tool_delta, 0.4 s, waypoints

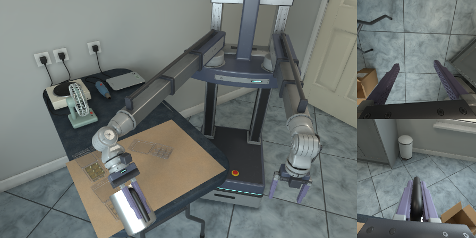R -108 651 421, 48 62 -62, -79 0 -62, 16. L 354 743 534, 0 100 0, 98 0 -21, 80. Camera 835, -1 60 80, 100 1 0

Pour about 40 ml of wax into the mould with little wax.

R502504499499501500484 L500500499
